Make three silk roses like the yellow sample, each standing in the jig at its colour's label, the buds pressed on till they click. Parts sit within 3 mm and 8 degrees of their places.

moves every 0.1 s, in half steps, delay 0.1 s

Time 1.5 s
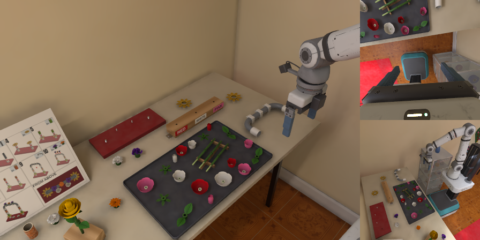C539 R581636408500600499580500560110e607530333

hold
R500496500
R500486500e500486500
R500474500e500472500
R500460500e500460500
R500452500e500456498
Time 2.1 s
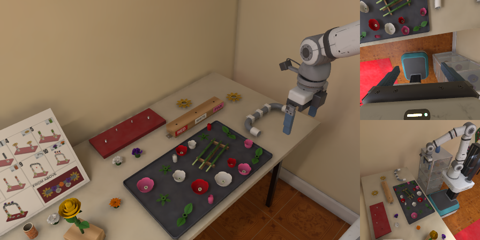C539 R581633408500600499580500560110e607528333

R500444500e502454494
R500448500e500456496
R500454500e500458500
R500458500e500458500
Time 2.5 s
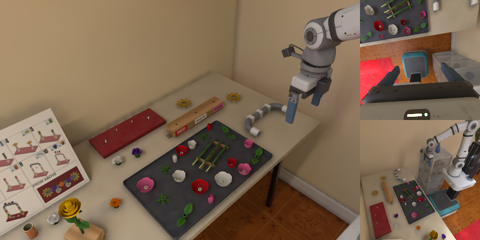C539 R581623408500600499580500560110e607519332

R500460500e500458502
R500460500e500458502
R500458500e500458500
R500458500e500458500
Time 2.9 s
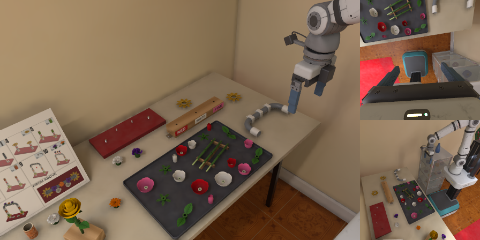C539 R581614408500600499580501560110e607510332

R500458500e500458500
R500458500e500458500
R500458500e500458500
R500458500e500458500
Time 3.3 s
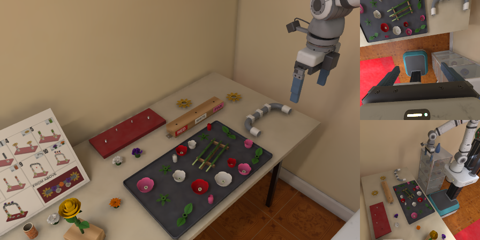C539 R581606408500600499580501560110e607501332

R500460500e500458502
R500468500e498458506
R500480500e497466508
hold
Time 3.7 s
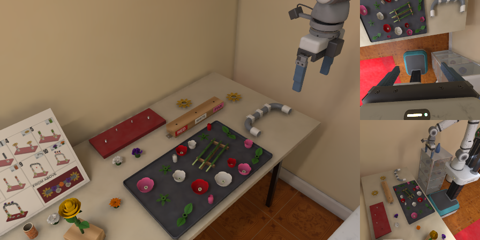C539 R581598408500600499580501560110e607492332

hold
hold
hold
hold
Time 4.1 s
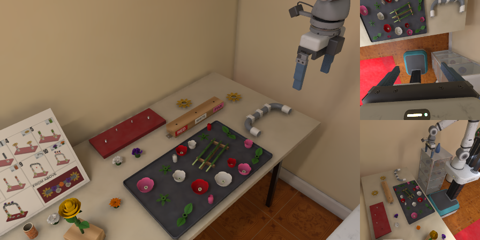C539 R581597408500600499580501560110e607490333

B502500498
B508500492
B518500480
B528499466
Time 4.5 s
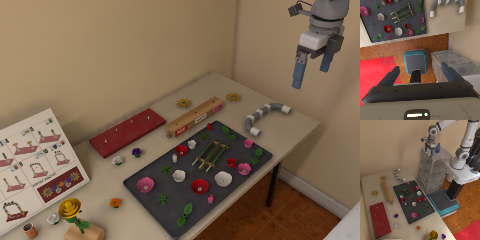C539 R580596409500600499580500560110e606490334

R500502506 B537499453
B543499443
B547498435
B547497431
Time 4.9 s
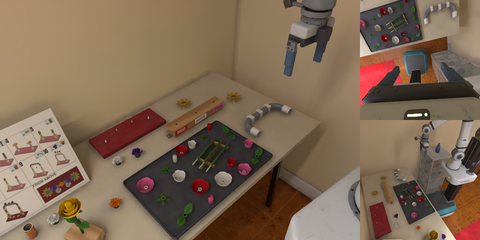C539 R581597426500600499585500553110e601490346

B544496431
B538496437
B530495452
B520494470
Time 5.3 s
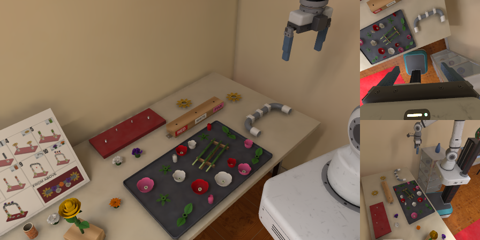C539 R587597444500600499592501539110e595490363

B509492487
R498498494
hold
hold
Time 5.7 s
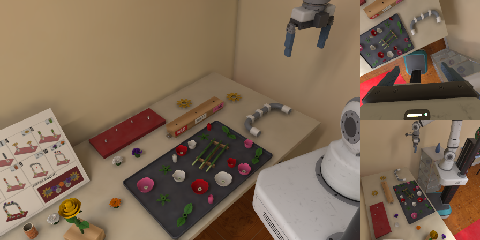C539 R590597447500600499594501535110e594490368

hold
hold
hold
hold
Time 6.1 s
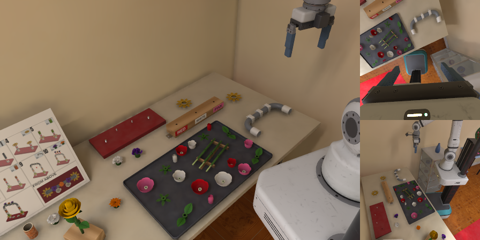C539 R590597447500600499594501535110e594490368

hold
R482516499496486494460 B500500500
R466532497493474487460
R456542497491466485460
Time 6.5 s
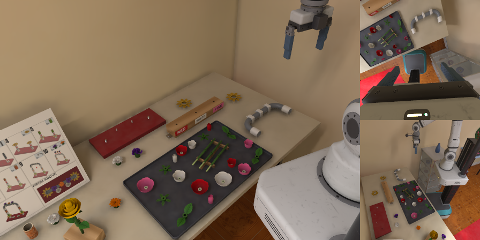C539 R588599446503600498591499541108e594491368

R456542499491466485460
R458544499491466485460
R458540497493466485460
R456540497493464485460
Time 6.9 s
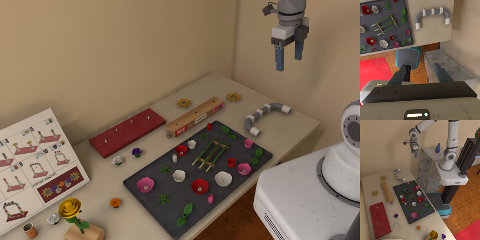C539 R579607446515599493578492562072e589492377

R456540499493464485460
R458542497495464486461
R458542497495466486500
R456542497495466486500
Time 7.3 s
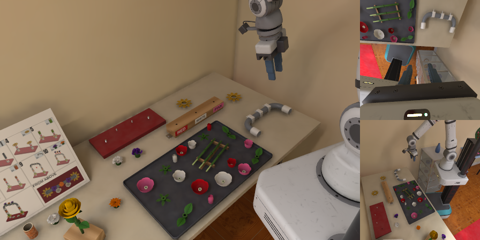C539 R570616445527596495559488580036e582495386

R454542498495466486500
R454542496495464486500
R456542497497464488500
R456542497497464488500
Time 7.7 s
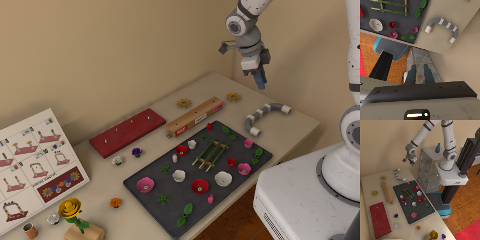C539 R560626445539592500532486594019e570501394

R456542497497464488500
R454544496497464488500
R452544496497464488500
R452546496497464488500
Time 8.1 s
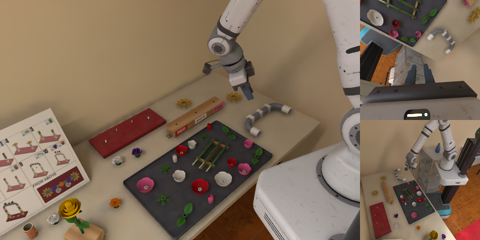C539 R551635444546588509506487599019e558507398

R452546498499464488500
R452546498499464488500
R450546496499464488500
R448548496499464490500
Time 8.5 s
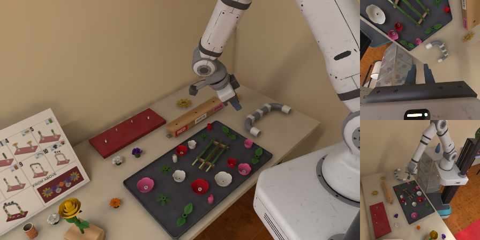C539 R542643444550585519482488598019e549513400

R448550496499462490500
R448552496501462492500
R446552496501462492500
R444552496501464492500
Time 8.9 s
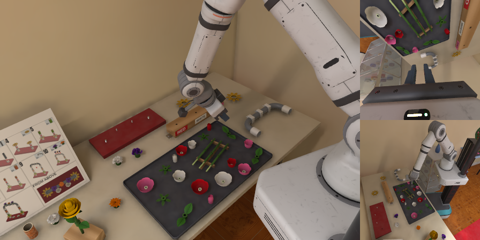C539 R531654443549581532456491589019e537521400

R442554498499462492500
R442558498499462492500
R442560496501462492500
R450568496501462492500
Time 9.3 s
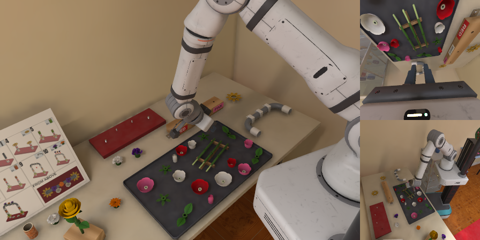C539 R519665443544578544434495575019e525532399

R458576497499464492500
R476574498496476494500
R488562499498488496500
R496536500
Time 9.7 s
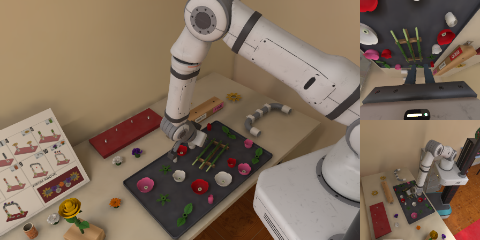C539 R512680442538577552419500559019e516545398

R500514500
hold
hold
hold
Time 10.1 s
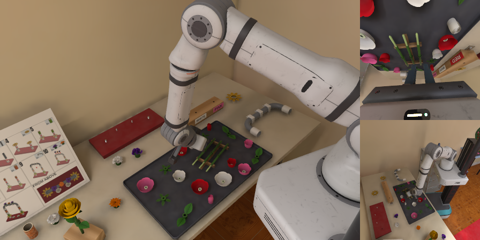C539 R512683442538576552419500558019e514550399

R504526502
R508550507
R509560509
R506552504
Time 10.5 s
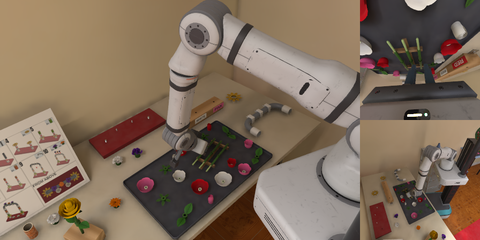C539 R513690443538576552419500558019e513554400

R504540500
R502528500
R500514500
hold
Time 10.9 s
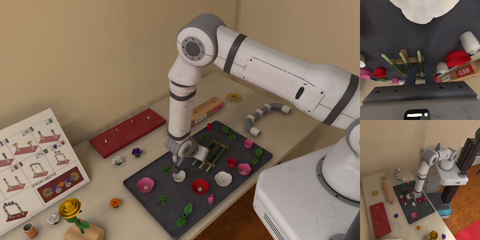C539 R514698444538576552419500559019e511562402

hold
hold
R500500502500498500481
hold
R500498500500500500500
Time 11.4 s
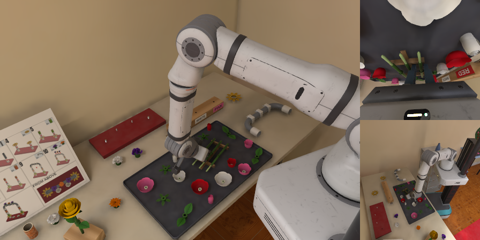C539 R513698444537577552419500558019e511562403

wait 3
R500500500
hold
hold
R500476500
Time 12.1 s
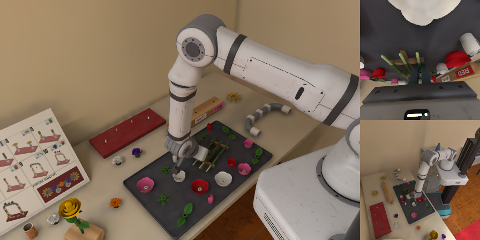C539 R513698444537577552419500558006e511562403

R500454500500502502500
R500450502495512512500
R500462502492522519500
R498470504490526525500
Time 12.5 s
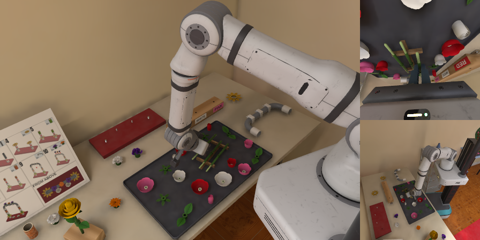C539 R513690444536579549422497562006e513555402

R498470504490528527500
R496470506492528527500
R495470510492528527500
R495472510492528527500
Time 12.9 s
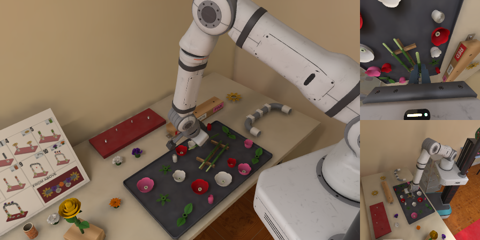C539 R512684445528588538437488577006e520545405

R495472512494528528500
R493472513494526528500
R491474513494526528500
R491474515494528528500
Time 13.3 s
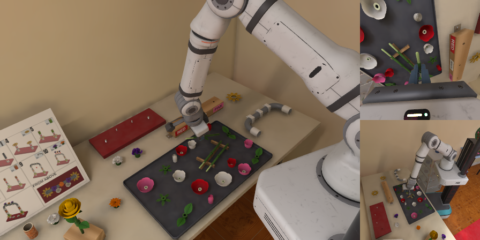C539 R511678447517594529456481588006e528537408

R491476517496528528500
R490476519496526528500
R490476519498526528500
R488478521498526528500
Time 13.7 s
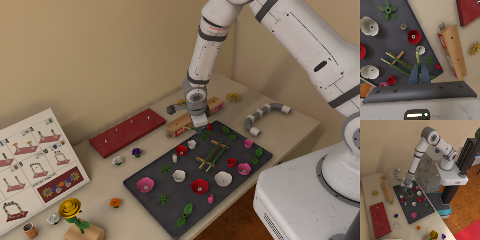C539 R509673451503597524479478595006e535532411

R486478523498528528500
R486478523498526528500
R488478523498526530500
R486478525500526530500
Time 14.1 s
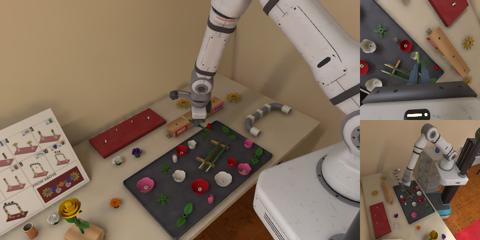C539 R506669455488597523502477597006e540528413

R486478527500528528500
R486478527500526528500
R486478527502526528500
R486476527502526530500
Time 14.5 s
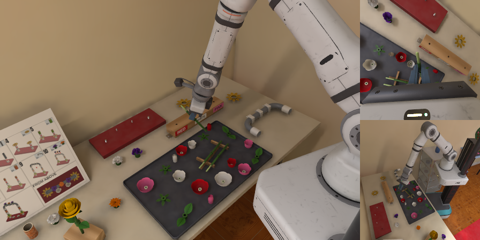C539 R503665461473592527526480595006e544526414

R484476527504528530500
R484476529504528528500
R484478531504526528500
R479482533506526529500
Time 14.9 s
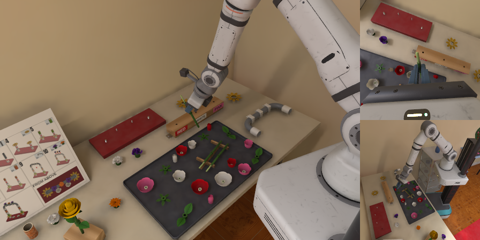C539 R499659467460584537550486586006e547526416

R479486535506526529500
R475492536508526529500
R475498538508526529500
R475508536510526527500
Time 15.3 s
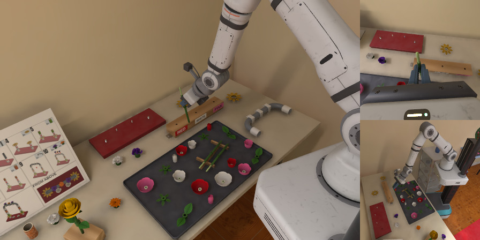C539 R495658474452574547565493576006e546528417

R473516536508526525500
R471524536507516517500
R471528534
R482520521
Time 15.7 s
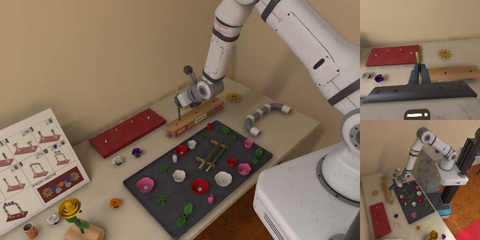C539 R490661482450564558576500565006e541536421

R494508506500500500500
hold
hold
hold
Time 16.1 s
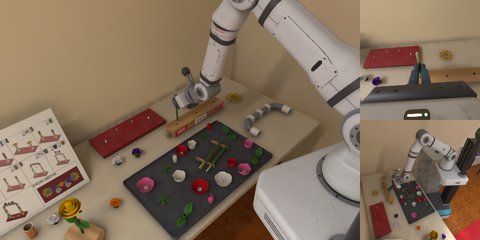C539 R488663483450564558576500565006e540539422

R498504500
R498508500
R496510500
R496510500
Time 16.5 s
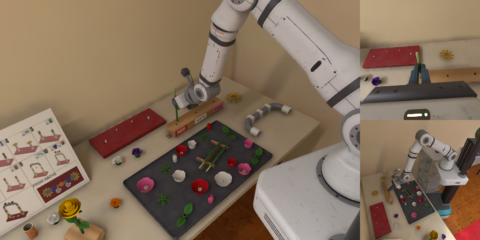C539 R488664483450564558576500565006e539540423

R496510500
R496512500
R496512500
R498510500
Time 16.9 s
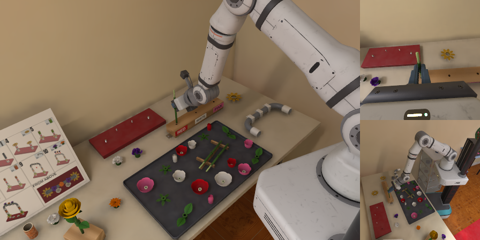C539 R487667483450564558576500565006e538542423

R500510500
R500512500
R500512500
R500510500
